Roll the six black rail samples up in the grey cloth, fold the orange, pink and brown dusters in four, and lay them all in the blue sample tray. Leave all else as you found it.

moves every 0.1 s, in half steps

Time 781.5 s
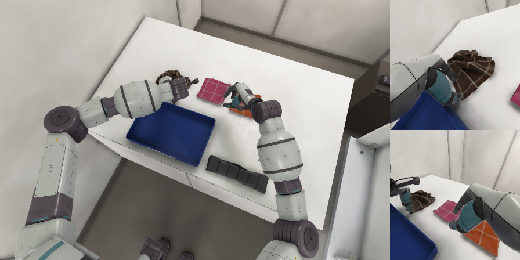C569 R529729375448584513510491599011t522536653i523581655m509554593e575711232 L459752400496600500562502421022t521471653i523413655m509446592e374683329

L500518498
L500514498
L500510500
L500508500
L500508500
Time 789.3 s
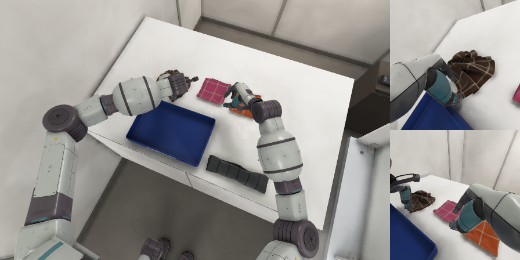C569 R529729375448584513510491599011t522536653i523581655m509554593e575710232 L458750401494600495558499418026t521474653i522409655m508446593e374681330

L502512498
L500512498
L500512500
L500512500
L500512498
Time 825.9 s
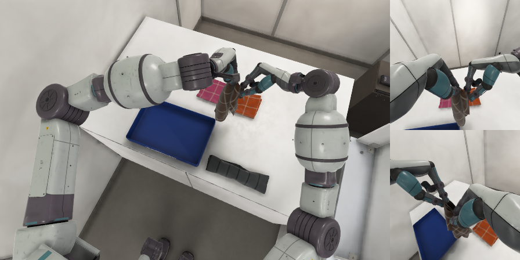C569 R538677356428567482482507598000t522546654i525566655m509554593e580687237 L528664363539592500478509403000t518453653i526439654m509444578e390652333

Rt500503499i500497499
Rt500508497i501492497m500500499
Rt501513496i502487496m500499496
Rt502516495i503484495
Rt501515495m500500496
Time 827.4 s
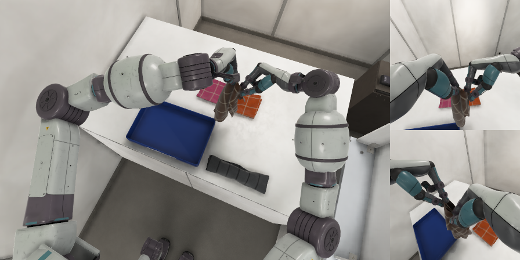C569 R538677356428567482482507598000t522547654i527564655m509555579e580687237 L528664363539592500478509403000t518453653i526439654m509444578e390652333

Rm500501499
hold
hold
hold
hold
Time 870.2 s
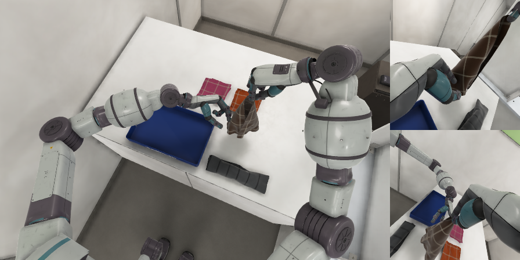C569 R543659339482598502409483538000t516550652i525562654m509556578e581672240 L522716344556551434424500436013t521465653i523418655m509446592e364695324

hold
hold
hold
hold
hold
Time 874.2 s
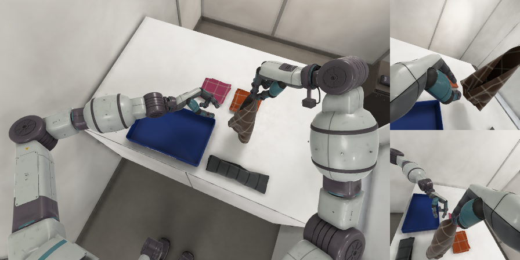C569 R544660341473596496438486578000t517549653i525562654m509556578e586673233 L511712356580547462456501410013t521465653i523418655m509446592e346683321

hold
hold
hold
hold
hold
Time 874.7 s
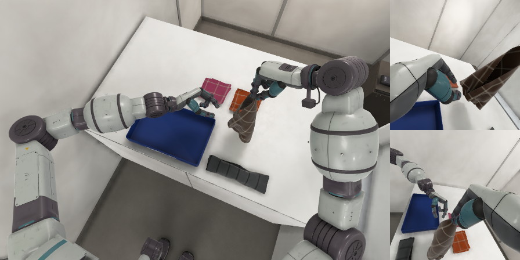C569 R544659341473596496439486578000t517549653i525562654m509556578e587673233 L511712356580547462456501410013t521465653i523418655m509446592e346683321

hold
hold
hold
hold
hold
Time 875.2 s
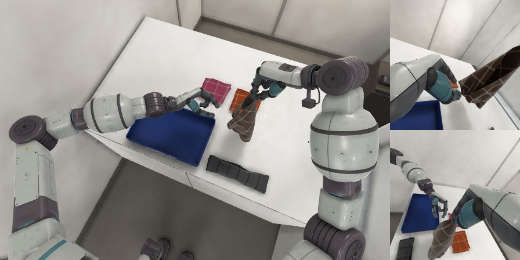C569 R544659341473596496439486578000t517549653i525562654m509556578e587673233 L511712356580547462456501410013t521465653i523418655m509446592e346683321

hold
hold
hold
hold
hold
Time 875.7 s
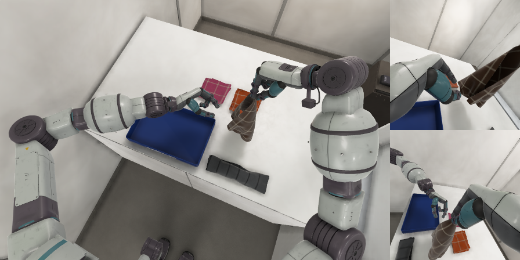C569 R544659341473596496439486578000t517549653i525562654m509556578e587673233 L511712356580547462456501410013t521465653i523418655m509446592e346683321

hold
hold
hold
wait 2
L505502497t500498500i500502500
L507504493500504500500t500499500i500501500
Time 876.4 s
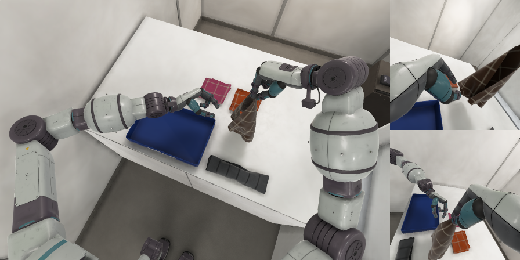C569 R544659341473596496439486578000t517549653i525562654m509556578e586673233 L511712355580547462456501410012t521465653i523419655m509446592e346683321

L512508488498508500500t500495499i500504499m500500499
L514508488498510500500t500499500i500501500m500500501e515486509
L517512485498512500500t500499500i500501500e517490509
L519510485500512498500t500496499i500505499m500500499e519494510
L519512485500512498500t501490497i502510497m500501496e519504508
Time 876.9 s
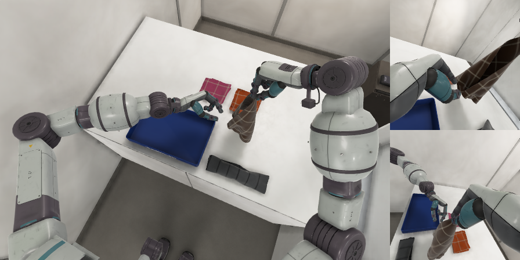C569 R544660341473596496439486578000t517549653i525562654m509556578e587673233 L515715352576546454448501415006t522461653i524423654m509446592e350681323

L517512485498512498500t500501500i500499500m499500500e519512506
L517510485498512500500t500499500i500500501m500500501e516526501
L519510485498512500500t500497500i500502500m500500498e518530501
L519510485500510498500t501491498i501510498
L517510485500510498500t500503501i500499501m500500501
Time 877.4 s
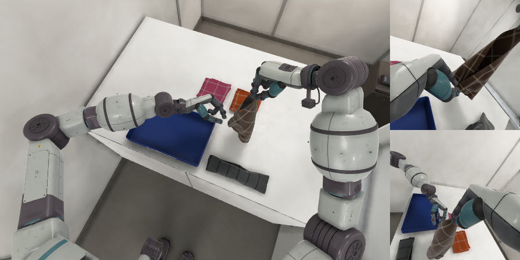C569 R544660341473596496439486578000t517549653i525562654m509556578e586673233 L520717348571545446440501420000t522454651i525430653m509446589e355686324

L515508486498510498500t499507502i499494502
L510506492498508498500t499508502i499492502
L505504497
Lm500500501
hold
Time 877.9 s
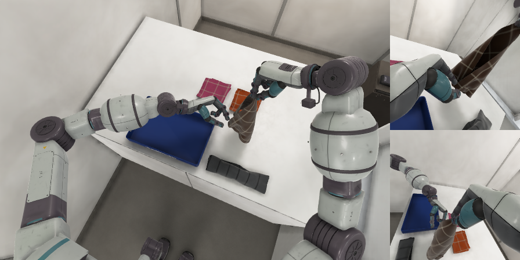C569 R544659341473596496439486578000t517549653i525562654m509556578e587673233 L521718346569544443436501423007t521461653i524422655m509446593e358691323

hold
hold
hold
hold
hold
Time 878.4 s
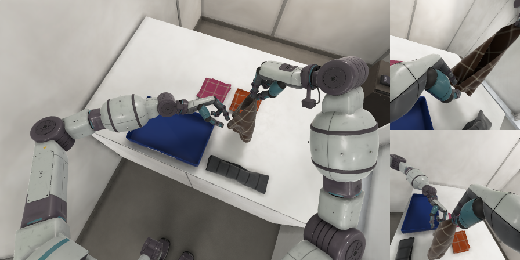C569 R544659341473596496439486578000t517549653i525562654m509556578e587673233 L521718346569544443436501423007t521462653i524422655m509446593e358691323

hold
hold
hold
hold
hold
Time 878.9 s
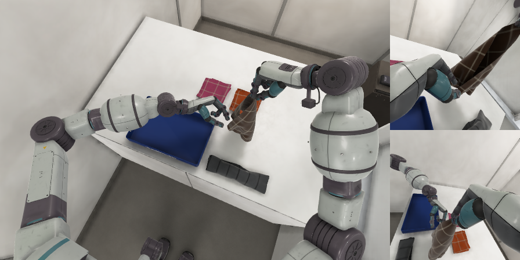C569 R544659341473596496439486578000t517549653i525562654m509556578e587673233 L521718346569544443436501423007t521462653i524422655m509446593e358691323

hold
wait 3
L502502498
L505504495
L507506493
L510506492
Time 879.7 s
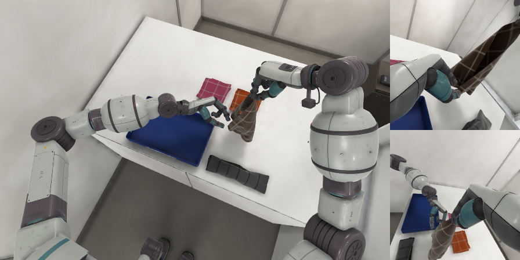C569 R544659341473596496439486578000t517549653i525562654m509556578e587673233 L522719345570544443436501423007t521462653i524422655m509446593e358691323

L510508490
L510508490
L510508492
L512506492
L509506494
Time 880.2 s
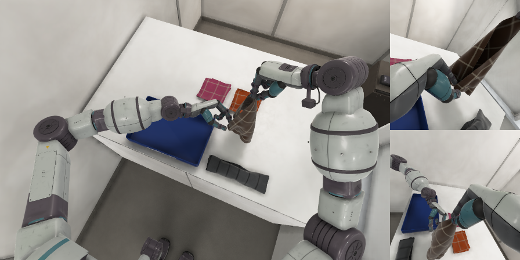C569 R544659341473596496439486578000t517549653i525562654m509556578e587673233 L525721343569544443436501423007t521462653i524422655m509446593e360692324

L505504495
L502504498
hold
L500500500
hold
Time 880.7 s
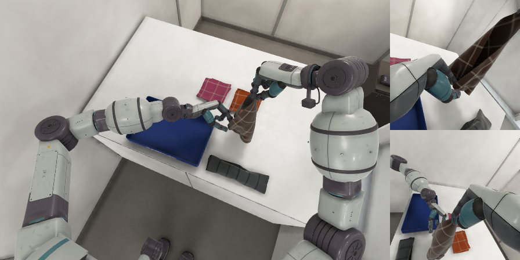C569 R544659341473596496439486578000t517549653i525562654m509556578e587673233 L526722342569544443436501423007t521462653i524422655m509446593e361692324

hold
hold
hold
hold
hold
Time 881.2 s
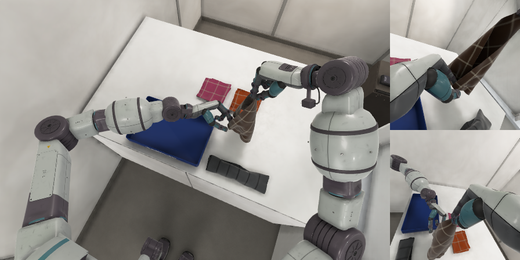C569 R544659341473596496439486578000t517549653i525562654m509556578e587673233 L526722342569544443436501423007t521462653i524422655m509446593e361692324

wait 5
L502500500t500497500i500504500
L502498500t500495500i500505500
Li501506500
Lt500496500i501506500
Lt500496500i501506500
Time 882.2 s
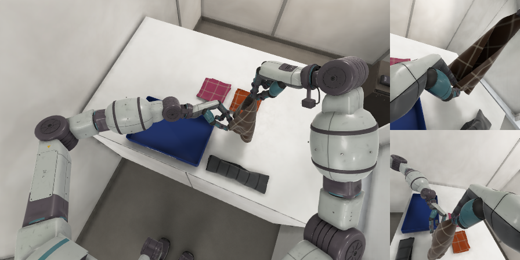C569 R544659341473596496439486578000t517549653i525562654m509556578e587673233 L526721342569544443436501423000t522457653i524428655m509446593e361692324

Lt500496500i501506500
Lt500496500i501506499
Lt500496500i501506499
Lt500496500
Lt500495500i500505499
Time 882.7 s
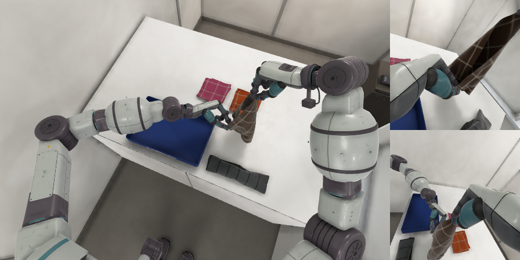C569 R544659341473596496439486578000t517549653i525562654m509556578e587673233 L526721342569544443436501423000t521454654i525434655m509446593e361692324

Lt500493500
Lt500496499i500502499
Lt501490497i502509497m500500498
Lt502485495i503515495m500501496
Lt502480494i503516494
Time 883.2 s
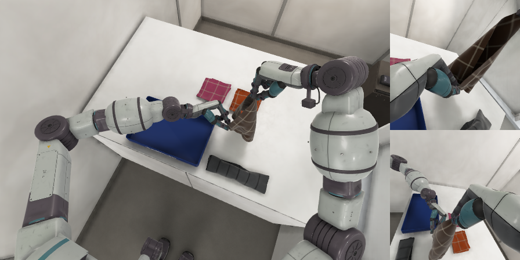C569 R544659341473596496439486578000t517549653i525562654m509556578e587673233 L526721342569544443436501423000t521454655i526436655m509446591e361692324

Li502516494m500500496
Lm500500496
Lm500500496
Lm500500496
Lm500500496
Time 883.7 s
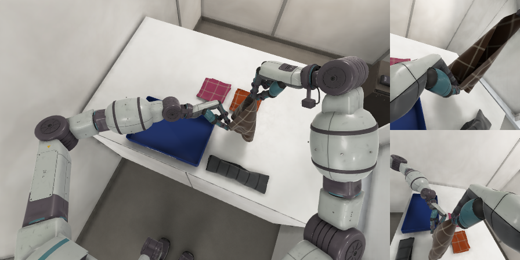C569 R544659341473596496439486578000t517549653i525562654m509556578e587673233 L526721342569544443436501423000t521453655i525436655m509446585e361692324

Lm500500496
Lm500500496
Lm500499497
hold
Lm500498498
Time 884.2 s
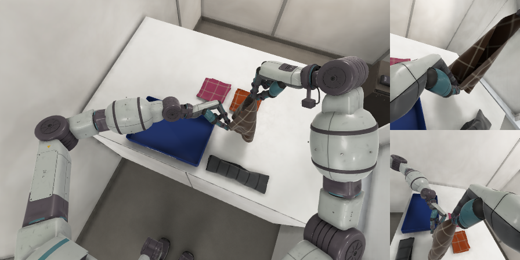C569 R544659341473596496439486578000t517549653i525562654m509556578e587673233 L526721342569544443436501423000t521453655i525436655m509445580e361692324

hold
hold
hold
hold
hold
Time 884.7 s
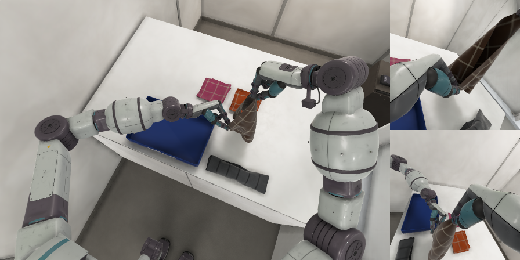C569 R544659341473596496439486578000t517549653i525562654m509556578e587673233 L526721342569544443436501423000t521453655i525436655m509444578e361692324

hold
hold
hold
hold
hold
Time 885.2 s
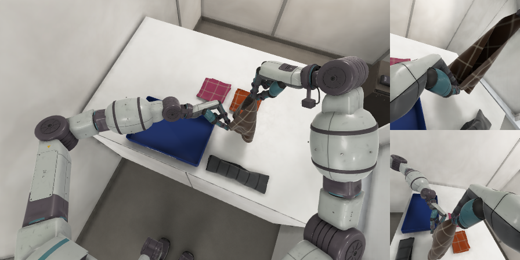C569 R544659341473596496439486578000t517549653i525562654m509556578e587673233 L526721342569544443436501423000t521453655i525436655m509444578e361692324

hold
R506500501500502500500 L498492500501498504500
R513500505500506500500 L496482501504494509500
R523500506500510500500 L492466501508490512500t502481494
R529500507500512500500t505513496 L488460500512486514500i503515495e486426510
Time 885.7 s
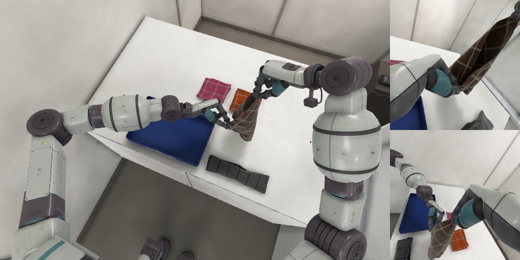C569 R548660342473596497442486580000t517549653i525562654m509556578e587673232 L525717342569549448440500420000t521453655i525436655m509444578e360682326

R529500507500512500500 L486456499511486516500
R529500507500512500500i502488496 L487458502511486518500
R531500510500512500500 L489456502511484518500t501482494
R537502511500514500500 L492454501513484519500
R541504512500514498500 L498452500512484521500
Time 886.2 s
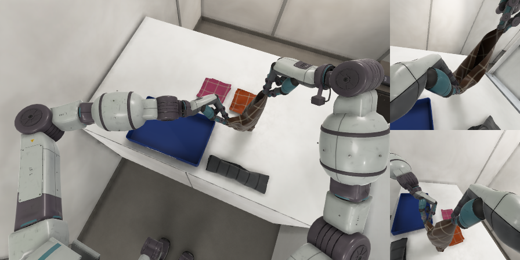C569 R556660345472596500452486586000t518549653i525562654m509556578e588672230 L522707343567564463452500413000t521453655i527436655m509444578e358673327

R543506512500516498500 L502450498512482523500
R544510514502516498500 L511450494512482523500e538456513
R546512515502516498500 L515452495514482523500e546448515
R548512515503514496500 L520454493514484523500e554446516
R548516513501514496500 L518458493512484523500e556448514
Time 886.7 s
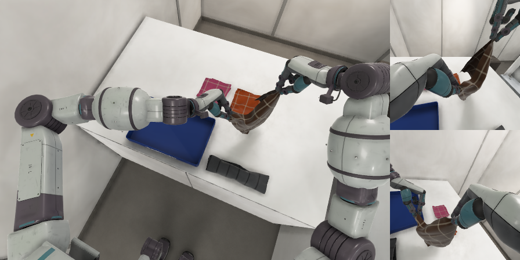C569 R568663348474597504463486592000t518548653i525562654m509556578e590672228 L524695343558579481466503406000t521453655i527436655m509444578e366662330

R548516515501516496500 L520460493510484522500
R546514515500516498500 L521458494510484522500
R543520512500514498500 L521466494510484524500
R539524509501514496500 L519472495510486522500
R535528509501514496500 L519480497509488520500
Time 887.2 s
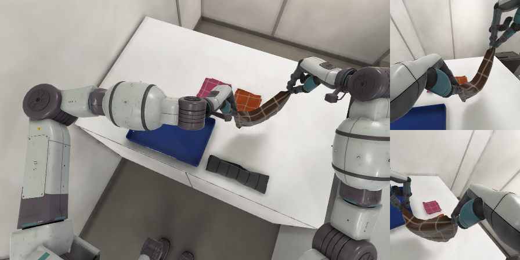C569 R579668351477597507475487596000t518548653i525562654m509556578e591672226 L528686343545589495478506403000t521453654i527436655m509444578e381650332

R531530510499512496500 L518486499505488519500
R527530509498512498500e506502491 L518490499503488517500
R527530509498512498500 L518490499505490517500
R527530507498512498500 L518492499505490515500
R527530507499512496500 L518490499505490515500e556466494
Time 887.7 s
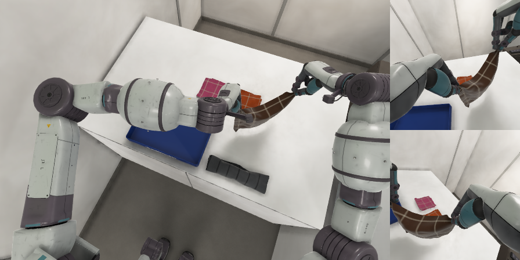C569 R586675354479598507485489598000t518548653i525562654m509556578e592674224 L532684343533594502487507401000t521452654i527436655m509444578e395643332

R528532505497512495500 L516490501505488515500
R525530507498512498500 L516490499505490515500
R521526506498510498500 L514492499504492513500
R515518505498508498500 L510496500502494511500
R508510501 L504498501
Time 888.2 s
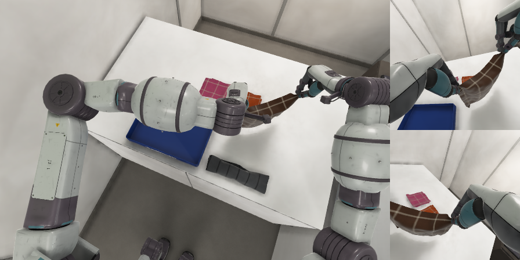C569 R592682355482598507493492599000t518548653i525562654m509556578e592675223 L536682343522597507493509401000t521452654i527436655m509444578e407637330

hold
hold
hold
hold
hold
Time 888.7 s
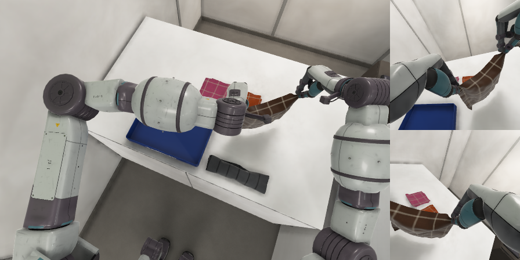C569 R592682355482598507493491599000t518548653i525562654m509556578e592676223 L535682343522597507493509401000t521452654i527436655m509444578e407636330

hold
hold
hold
hold
hold
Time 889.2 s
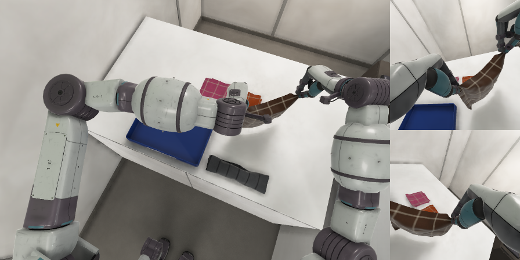C569 R592682355482598507493491599000t518548653i525562654m509556578e592676223 L535682343522597507493509401000t521452654i527436655m509444578e407636330

hold
hold
hold
hold
R499504504 L500502502
R501506506502500500500 L497506506502498500500
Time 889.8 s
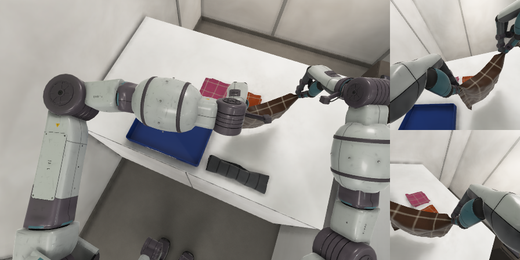C569 R592682355482598507493491599000t518548653i525562654m509556578e592676223 L535682343522597508493509401000t521452654i527436655m509444578e407636330

R500512510502502498500 L494512509504498501500
R502514513502502498500 L492516511504500501500
R501516514502502498500 L492516511504500499500
R501516514504502499500 L492516513506500499500
R501516514505502497500 L492516513
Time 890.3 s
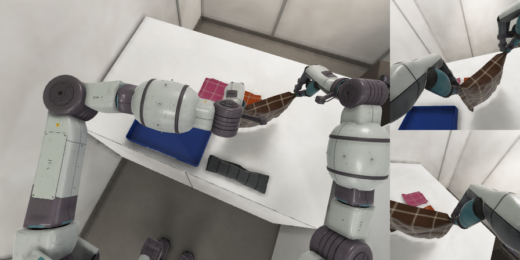C569 R592686359484598510494489599000t518548653i525562654m509556578e591678224 L533686346522597512494514401000t521452654i527436655m509444578e406638331

R501516514505502497500 L492518511504500499500e492500501
R501516514502504498500 L492516511506500499500e492500501
R499516514502504498500 L492516511
R500514510502502498500 L494514509504500501500
R501510508 L497510508
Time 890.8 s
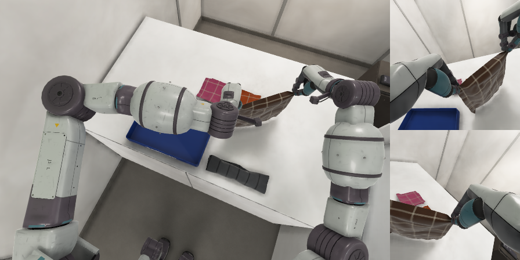C569 R593690362486598513496487599000t518548653i525562654m509556578e590680225 L532690349522596516494517402000t521452654i527436655m509444578e404639331

R501506504502500498500 L497504504
hold
hold
hold
hold
hold
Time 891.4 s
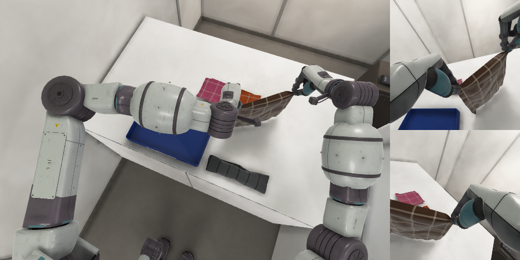C569 R593690362486598513496486599000t518548653i525562654m509556578e590680225 L531690350522596516494517402000t521452654i527436655m509444578e403640331

hold
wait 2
R501504494498502500500 L501504494
R502508488 L505510487
R504516478498504498500 L506518479
R507520473497506495500 L507522473
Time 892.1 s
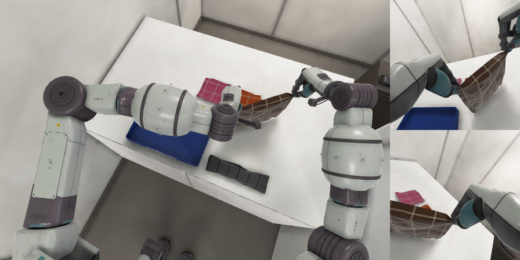C569 R593692360487598513497487599000t518548653i525562654m509556578e591681223 L532692347522596516494517402000t521452654i527436655m509444578e404641331

R508524469497506495500 L505524471
R505524471497506495500 L508522469
R507524471497506495500e516506466 L508524469e514506501
R505524471496504497500e516504466 L508526469e514504499
R506526467496504497500t505514496 L506526469500502500500
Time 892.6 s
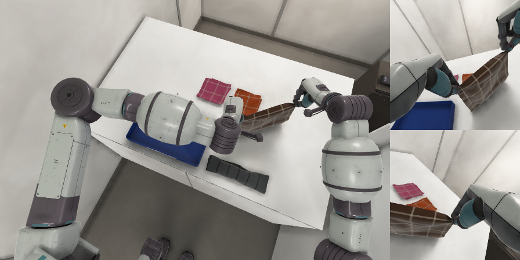C569 R595698352492599511502490599000t517549653i525562654m509556578e595684214 L534698340522596516494517402000t521452654i527436655m509444578e408643331

R506528467496504497500 L508526467
R508526467496504497500 L508526467498502500500
R508526469496504497500 L508528469
R508528469496504497500 L506528469
R506530469496504497500 L506530469498502502500
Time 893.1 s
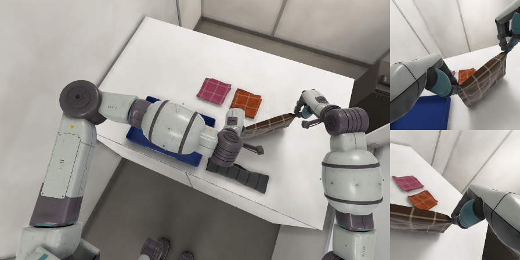C569 R597705344495600508505492600000t517549653i525562654m509556578e598687206 L536705331522596515493517402000t521452654i527436655m509444578e412647331

R505528471496504499500 L507528471e516510499
R507526473496504499500 L507528475496502501500e514508499
R504528476496504497500 L507528475e514508499
R506530477496504497500 L504530476496500499500
R504530476496504497500 L504528476496500499500
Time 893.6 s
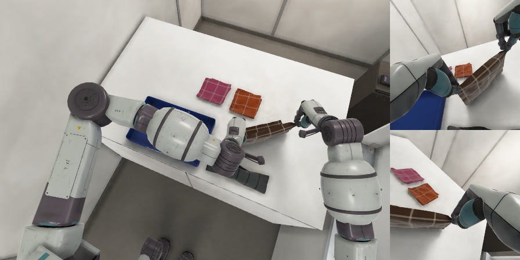C569 R598712337497600506509495599000t517549653i525562654m509556578e600689199 L537713324522597512491514401000t521452654i527436655m509444578e415650331

R504530476496504497500 L504528476496502501500
R504528476 L506528477496502501500
R506528479496504499500 L506530477
R506528481 L504528480496500499500
R503526484496502497500 L503524484496500501500e508512499
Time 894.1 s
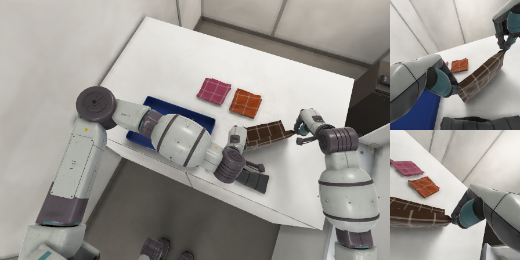C569 R599720331499600503512497599000t518549653i525562654m509556578e601692193 L538720318522597509490511401000t521452654i527436655m509444578e418655331

R503524486496502497500 L502524488496500501500e506508499
R503522486496502499500 L503524486496500499500e506510499
R504518489496502499500 L502520488496500499500
R501516492 L502516490
R500506498 L503506496
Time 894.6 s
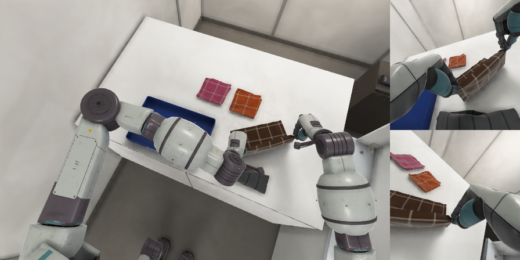C569 R600725328500600500513500599000t518549653i525562654m509556578e601693191 L539725315522597505490508401000t521452654i527436655m509444578e420658331

R500504498
hold
hold
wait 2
R499502506 L501504506498500500500
R500506510498498502500 L500508510
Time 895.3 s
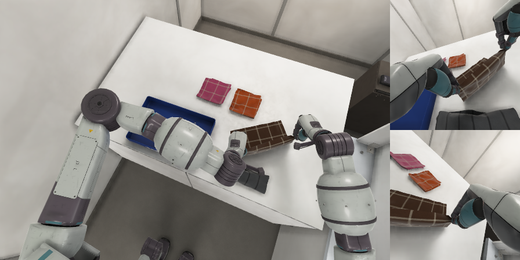C569 R600725328500600500513500599000t518549653i525562654m509556578e601693191 L539726315522597505490507401000t521452654i527436655m509444578e420658331

R501514518497496504500 L501512518496498501500
R502518523497496504500 L502516523496498501500
R500520524497496504500 L501518527494496501500
R500518524497496504500 L500520524
R500518524495494503500 L500518524496498499500
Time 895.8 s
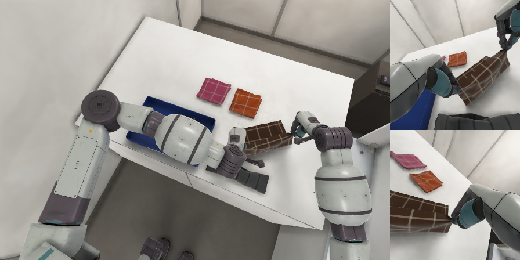C569 R600729333497600497510503599000t517549653i525562654m509556578e599694197 L539730321521598502492503400000t521452654i527436655m509444578e418661331

R500518524495494503500 L500518524496498499500e494506501
R500518524497496504500 L501516527494496499500
R502518523497496504500 L501518527
R502518523495496503500e490496531 L500518524496498499500
R500518524495496503500 L500518524496498501500
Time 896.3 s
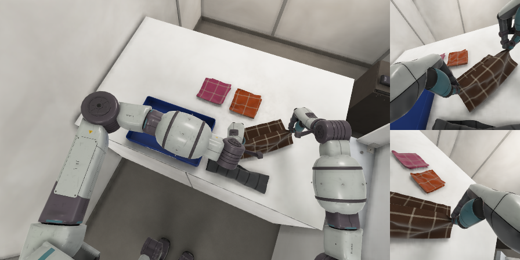C569 R600734339493600493505507600000t517549653i525562654m509556578e596695205 L540734327521598498494499400000t521452654i527436655m509444578e417664331

R500518524495496505500 L500518524494498501500
R500520524497496506500 L500520524494498499500
R502518525497496504500 L500520524496498499500
R500518522495496503500 L500518522496498499500e498506500
R499514518495496503500 L499514518496498499500
